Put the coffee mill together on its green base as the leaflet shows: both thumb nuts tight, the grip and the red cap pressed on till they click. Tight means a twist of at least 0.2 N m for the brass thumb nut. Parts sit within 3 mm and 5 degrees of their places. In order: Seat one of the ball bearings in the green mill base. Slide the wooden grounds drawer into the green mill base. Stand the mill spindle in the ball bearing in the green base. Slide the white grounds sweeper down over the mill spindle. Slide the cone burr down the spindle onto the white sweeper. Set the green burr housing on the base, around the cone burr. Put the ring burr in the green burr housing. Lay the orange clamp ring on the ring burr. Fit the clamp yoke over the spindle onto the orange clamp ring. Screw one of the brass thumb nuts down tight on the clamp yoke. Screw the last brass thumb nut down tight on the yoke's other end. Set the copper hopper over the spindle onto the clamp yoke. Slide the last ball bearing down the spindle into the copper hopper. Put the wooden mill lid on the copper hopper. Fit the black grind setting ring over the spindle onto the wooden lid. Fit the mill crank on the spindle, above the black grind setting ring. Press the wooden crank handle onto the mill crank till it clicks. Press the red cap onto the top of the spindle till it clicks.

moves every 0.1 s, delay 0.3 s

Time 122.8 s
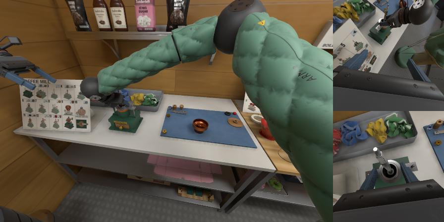C535 R436583384510574566599500485064e548494338 L372544361569572505523484404110e310552244

R512458486495499501500
R519456492494499501500
R524462494492498501500
R530484493490497501500
R537507492488497502474
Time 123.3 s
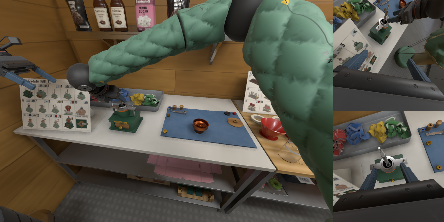C535 R439566375509577563599500486064e557485335 L372544361569572505523484404110e310552244

R540527491486496502500
R541535491486496502500
R540538491487496501500e537531510
R540539490487496501500
R540538489486497500500
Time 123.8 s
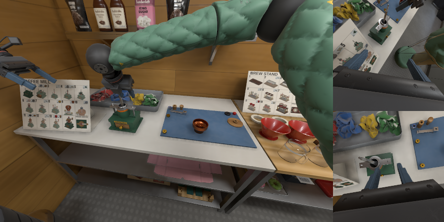C535 R456567372504589546600500492038e580493338 L372544361569572505523484404110e310552244

R541538489486497500500
R541539490486496500500
R541538490486496500500
R540537491487497500500e533532499
R538534491488497500500
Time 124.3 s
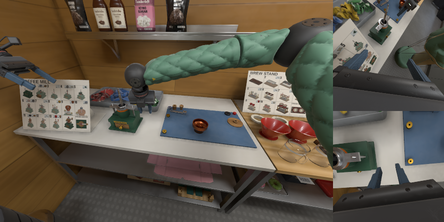C535 R478589368500597523600500499038e603510340 L371544361569572505523484404110e310552244

R529526492490497500500
R518516495494498500500
R510507497497499500500
R505503498
hold
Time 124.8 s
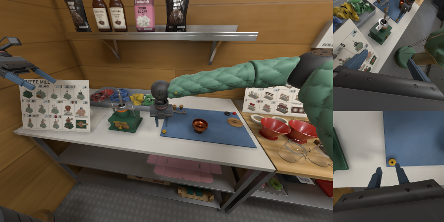C535 R495606364500600502600500505038e617524339 L371544361569572505523484404110e309552243

R501499499
hold
hold
R500503500
R500509500
R500515500499500499500
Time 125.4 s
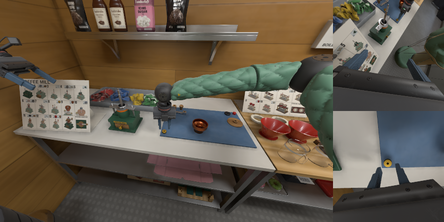C535 R497608364500600501600500506038e619525338 L371544361569572505523484404110e309552243

R500516500
R500512500500500500500
R501506499
R501501499
R501500499
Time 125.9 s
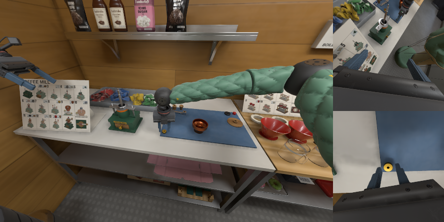C535 R497616364500600500600500506038e617529340 L371545361569572505523484404110e309552243

R501499499500500500475
R501499499
hold
hold
hold
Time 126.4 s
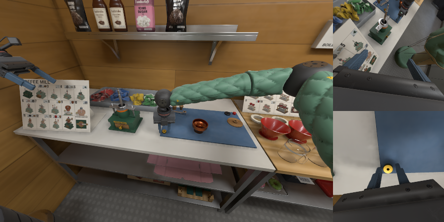C535 R497616364500600500600500506036e617530340 L371544361569572505523484404110e309552243

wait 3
R499492499
R497484500500499500500e494491501
R488474504500495500500
R478467508500492500500
R469465512500489500500
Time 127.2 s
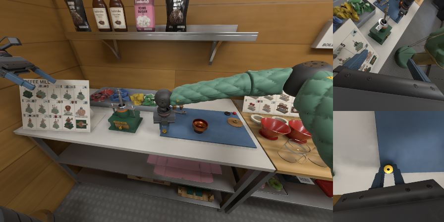C535 R497614364500600500600500506024e617528340 L371544361569572505523484404110e309552243

R463464513500487500500
R460464514500485500500
R461464514501485500500e458489510
R460464515501486501500e457490509
R460465515501486501500e455493509
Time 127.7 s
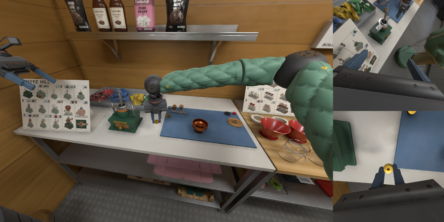C535 R482597370501600499597499524024e602521344 L371545361569572505523484404110e309552243

R459469515500485500500e453498509
R461475514500486500500e453500508
R469485511500489500500e461502506
R480493507501492500500
R490498504
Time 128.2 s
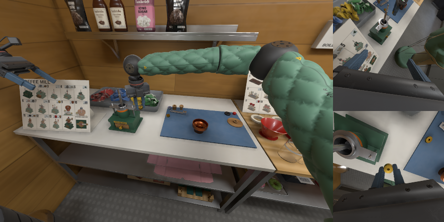C535 R460580378501600499587500550024e580516347 L371545361569572505523484404110e310552244

R496499501501498501500
R499500500
R500501499
hold
hold
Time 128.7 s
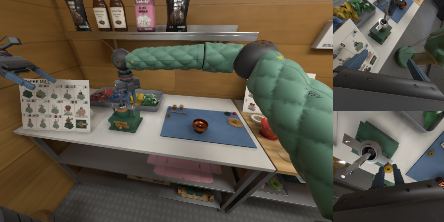C535 R452578381501600500581499558024e574517348 L372544361569572505523484404110e310552243

hold
hold
R501501498
R501504498
R501507499
R501508499
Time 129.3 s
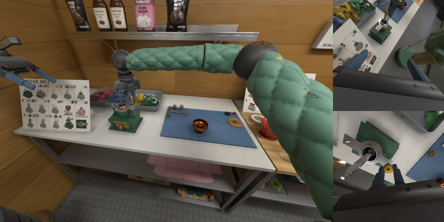C535 R452579381500600500581499558024e574517348 L372545361569572505523484404110e310552243

R501507499
R501504499
R501501499
hold
R500500499501500505500
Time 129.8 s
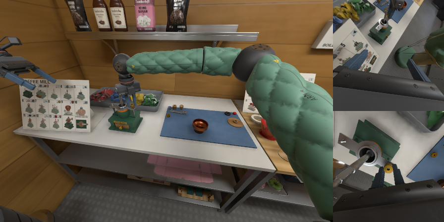C535 R452583381501600500581500558024e574520349 L372545361569572505523484404110e310552243

R500500499501503510500
R501500499500522509500
R501500499497542504500e499496499
R500499499495552502500
R500499499494555502500
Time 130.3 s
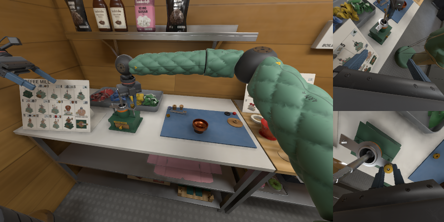C535 R452584381492600502584506554024e579521349 L372544361569572505523484404110e310552244

R501499499495554502500e494488497
R501499499495555502500
R501499499495554502500
R501499499495554502500e492486496
R502499499496555501500
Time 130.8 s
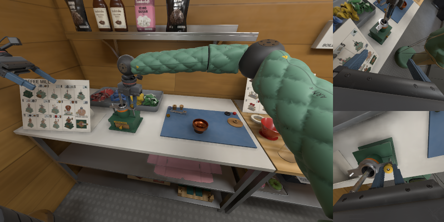C535 R451584381491600501588508453024e578513346 L372545361569572505523484404110e310552244

R502499499496554500500
R502499498495553500500
R502499498495555501500e486480493
R502499498495555501500
R502499498494554500500
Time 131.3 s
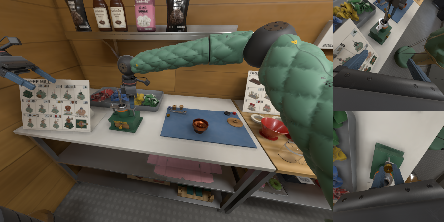C535 R451584382490600501508502400023e576503343 L372544361569572505523484404110e310552244

R502498498494554500500
R502498497494553501500e481480491
R501498497494554501500
R501498497494554501500
R501498497494555502500
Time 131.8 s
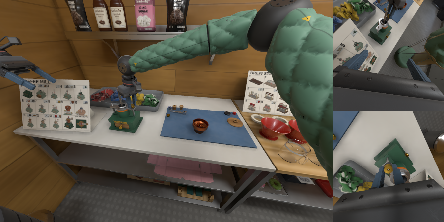C535 R451584382491600503427495432024e570489337 L372544361569572505523484404110e310552244

R501498497494554502500e477480488
R501498497494555502500
R501498497495554501500
R501498497495553501500
R501498497495554501500
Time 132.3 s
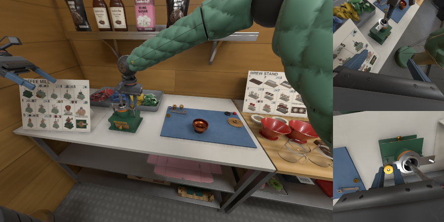C535 R451584382491600502404491526024e560476328 L372545361569572505523484404110e310552243

R501498497495554501500
R501498498495551501500
R501498498497533500500
hold
R501497498499501500500
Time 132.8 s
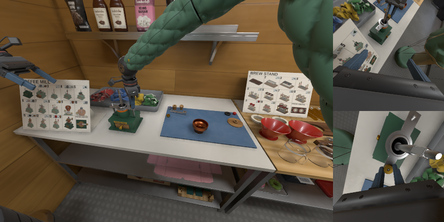C535 R452584382490600502469495595024e547464317 L372545361569572505523484404110e310552244

hold
R501498498500500500515
R501498498500500500510
R501498498500496500500e505513512
R501498499502478500500e518523523
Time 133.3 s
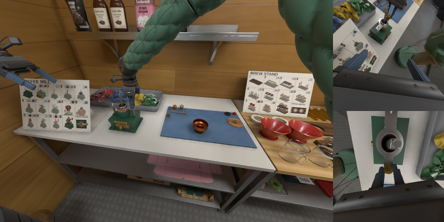C535 R452584381491600502489497599023e545463316 L372545361569572505523484404110e310552244

R501499499504459499500
R501499500505448499500
R500499498505446499500
R500498498505446500500
R500498498505445500500
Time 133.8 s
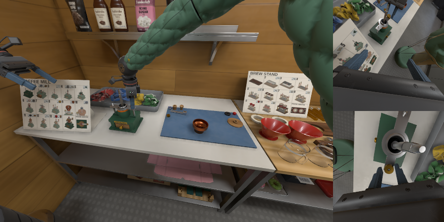C535 R452584381491600502450494586033e556471324 L372545361569572505523484404110e310552244

R501499499505445499500
R501499499506445499500
R500499499505446500500
R500498499505446500500e508531516
R501498499505445499500
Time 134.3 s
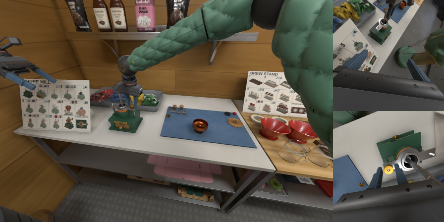C535 R452584381491600501400491503033e568486335 L372545361569572505523484404110e310552244

R501498498506445499500
R501499498505445499500
R501499499505446499500e503529513
R501499499505445500500
R500498499505446500500e501525510
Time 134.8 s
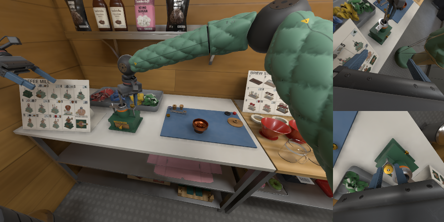C535 R452584381491600502445496417033e574499341 L372544361569572505523484404110e310552244

R500499498505445499500
R500499498505446499500
R501499499505445499500e498523508
R501499499505445499500
R501498499506445500500
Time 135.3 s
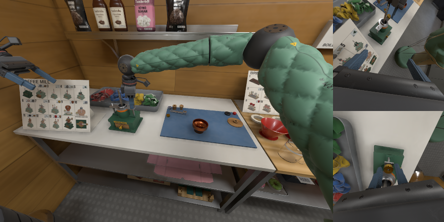C535 R451584381491600501541505409033e577511346 L372544361569572505523484404110e310552243

R501499498505446500500e497519506
R501498499505446499500
R500498499505445499500
R501499499505446499500
R501499499505449499500
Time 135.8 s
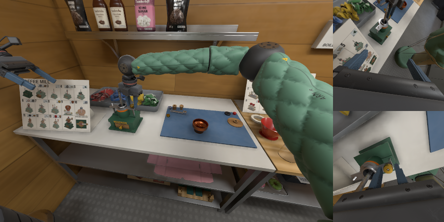C535 R452584381490600501599510487033e579519348 L372544361569572505523484404110e310552243

R501498499504465500500
R501498499502486500500
hold
R500499498500500500479
hold
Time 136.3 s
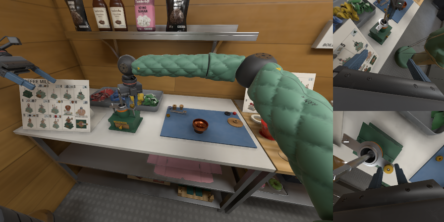C535 R452584381490600501577507563033e580526349 L372544361569572505523484404110e310552243

hold
hold
R501498499500503500500
R501498499498520500500e493495500
R501498499496541501500
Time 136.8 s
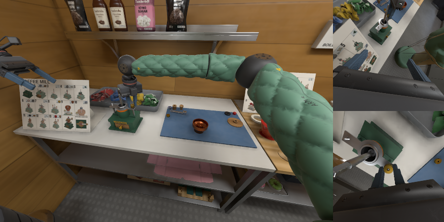C535 R451584381491600502577506564024e580526350 L371544361569572505523484404110e310552243

R501498499495552501500
R501498499495554502500e494490498
R501498499495555502500
R501498499495555502500
R501498499495555502500e494488497
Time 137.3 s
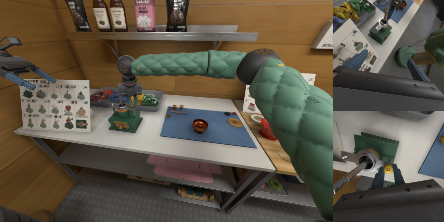C535 R452584381492600502599508509025e579520348 L372545361569572505523484404110e310552243

R501498499495555502500
R501498499495554501500
R502498498495555501500e490484496
R502498498495555500500
R502498498495555500500
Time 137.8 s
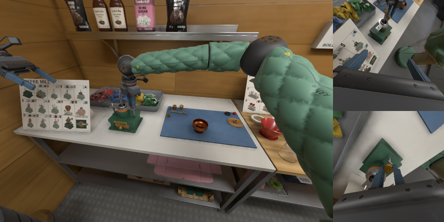C535 R451584381490600501559506420025e578511346 L372544361569572505523484404110e310552243

R502498498495555500500e486482494
R502498498495555501500
R502498498494554501500e484481493
R502498498493555501500
R501497497493555501500
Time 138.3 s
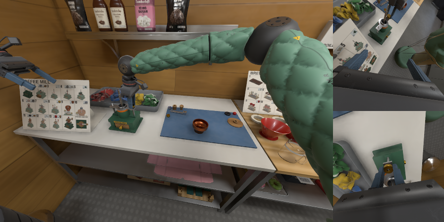C535 R451584381490599502463498407024e575500341 L372545361569572505523484404110e310552243

R501497497494554501500
R501497497494555501500e479479489
R501497497494555502500
R501497498495555502500
R501497498495555501500
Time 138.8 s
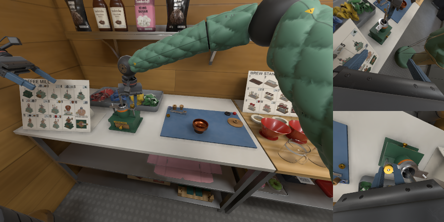C535 R451584381491600502401491492025e568486335 L372544361569572505523484404110e310552243

R501497498495555501500
R501497498495554501500
R501497498495554501500e468479483
R501497498495555501500
R501497498494556501500
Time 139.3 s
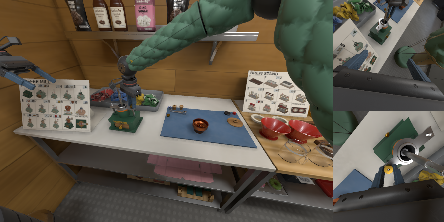C535 R452584382491600502434492575025e558473326 L372544361569572505523484404110e310552244

R501497498495553500500
R501497498496535500500
R501497498498513500500
hold
hold
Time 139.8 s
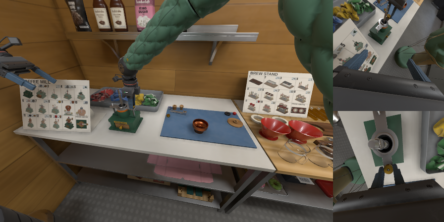C535 R452584382491600502524500597024e543462315 L372545361569572505523484404110e310552244

R501497498500499500515
R501497498500499500510
hold
hold
hold
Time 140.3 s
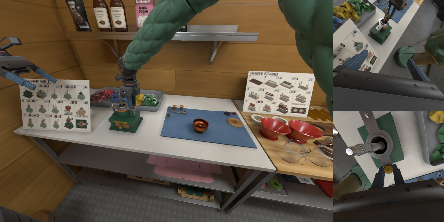C535 R452584381491600502529500596026e543461314 L372545361569572505523484404110e310552244

hold
R501499499500498500500
R501499498502480500500
R501498498504459500500
R501498500505449499500
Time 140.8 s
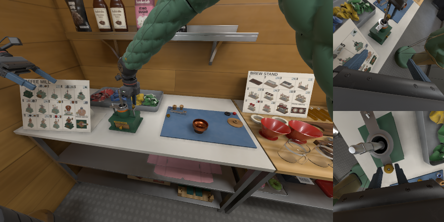C535 R452584382491600502529501596034e543462315 L372545361569572505523484404110e310552244

R501499500505446499500
R501499499505446499500
R501499498505445499500
R500498498505445499500
R501498499505445500500
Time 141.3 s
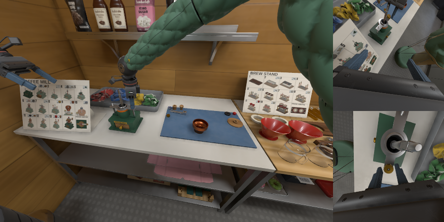C535 R452584381491600502452494588034e557472325 L372545361569572505523484404110e310552244

R501499499505445500500
R501499499505446499500
R500499498506446499500e507529516
R500499498506446500500
R501498499505445500500
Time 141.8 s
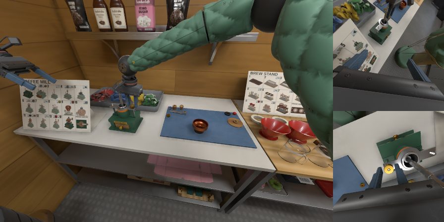C535 R452584381491600501401490505034e568487335 L372545361569572505523484404110e310552244

R501498499505445499500
R501499499505445499500e502528513
R501499498505445499500
R501498499505445499500
R500499499506445499500
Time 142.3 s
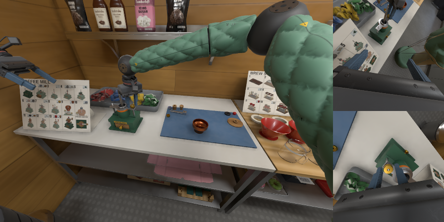C535 R451584381490600501443496418034e575500342 L372544361569572505523484404110e310552243

R500499499505445500500e499524509
R501499498505446500500
R501498499505446499500
R501499498505445499500
R501499499505446499500e496520506
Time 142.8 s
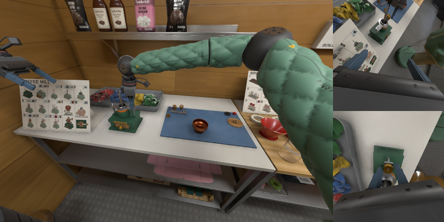C535 R451584381490600501539505408034e578511346 L372545361569572505523484404110e310552243

R501498499505446499500
R500498499506445499500
R500498499505446500500
R501499499505445499500e496517505
R501499499505448499500
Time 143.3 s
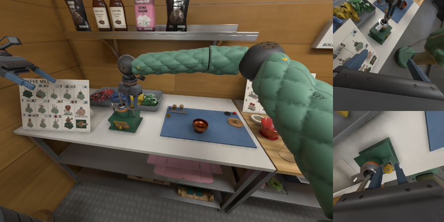C535 R451583381491600501599509495034e579520348 L372544361569572505523484404110e310552244

R501498498504467500500
R501499498501487500500
hold
R500498499500500500479
hold
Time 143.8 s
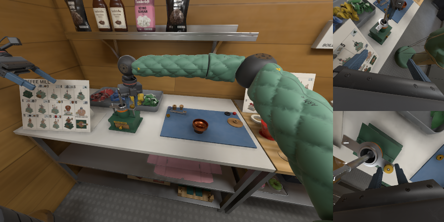C535 R452584381490600502579507561034e580526350 L372545361569572505523484404110e310552243

hold
hold
R501499498500503500500
R501499498498520500500
R501499498496541500500e493492499
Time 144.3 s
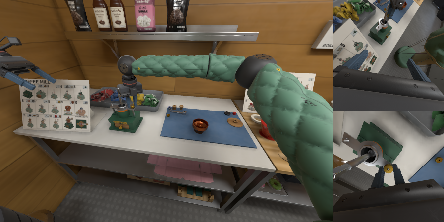C535 R451584381491600501579507562024e580526350 L372545361569572505523484404110e310552243

R501499498495552501500
R501499498495554502500
R501499498494556502500e494490498
R501498498494555502500
R501498498495556502500
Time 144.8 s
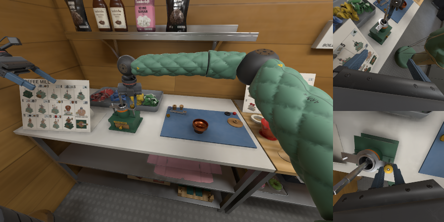C535 R452584381492600502599508506025e579520348 L372545361569572505523484404110e310552243

R501498498495554501500
R501498498495556501500e490485496
R501498498495555501500
R501498498495556501500
R502498498494555501500e488482495
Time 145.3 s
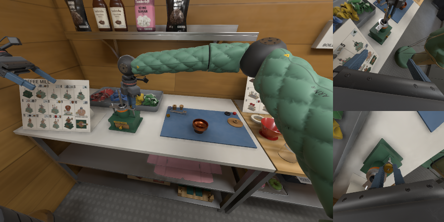C535 R451584381491600501558506419025e578512346 L372545361569572505523484404110e310552243

R502498498494556501500
R501498498494555500500
R501498498494555500500
R501498498494555501500e483481493
R501498497494555502500
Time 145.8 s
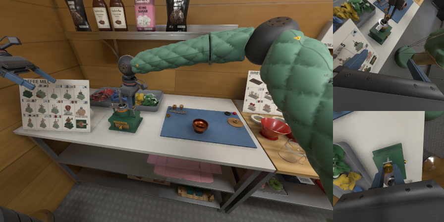C535 R451584381490599502461498408024e575500342 L372544361569572505523484404110e310552243

R501498497494555502500
R501498497494556501500
R501498497494555501500e478479489
R501498497494555502500
R501498497495555502500
